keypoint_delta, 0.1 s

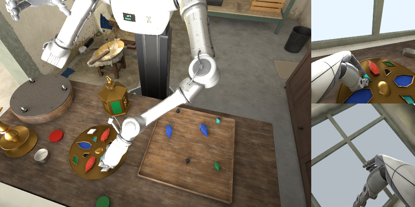R -303 216 507, 43 13 -89, -85 -28 -45, 104, tips 9 -10 133, 25 112 135, 7 113 135, -11 113 131. L -245 785 330, -50 85 16, 29 -1 96, 4, tips 16 -36 134, 17 -64 135, 7 -48 69, -11 -46 62. Base. Camera 806, -2 77 63, 100 2 0

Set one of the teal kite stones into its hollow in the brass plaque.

R500500500 L499500500500500495502500504t500500500i500500500m500500500r500500500 B500500500
